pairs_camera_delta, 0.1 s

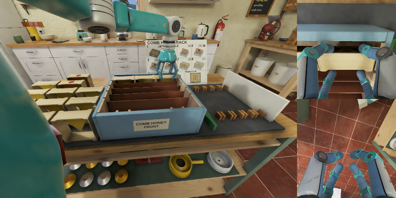R 468 248 -103, 3 83 56, 40 -53 75, 22, tips 0 -18 123, 18 0 123, 0 18 123, -18 0 123. L 91 -123 580, 1 83 56, 63 -44 64, 64, tips 0 39 123, 39 0 123, 0 -39 123, -39 0 123. Base. Head 46 34. Camera 359, 0 -83 -56

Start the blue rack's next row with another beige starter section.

R: position x=+0 y=+0 z=+0 grip=-1 thumb thumb_x=+0 thumb_y=-1 thumb_z=+0 index index_x=+1 index_y=+0 index_z=+0 middle middle_x=+0 middle_y=+0 middle_z=+0 ring ring_x=+0 ring_y=+0 ring_z=+0 | L: position x=+1 y=-8 z=-5 grip=+4 thumb thumb_x=+0 thumb_y=+2 thumb_z=+0 index index_x=+1 index_y=+0 index_z=+0 middle middle_x=+0 middle_y=-1 middle_z=+0 ring ring_x=-2 ring_y=+0 ring_z=+0 | base forward=+0 left=+0 turn_left=+0.0 | head pan=-0.1 tilt=+0.0
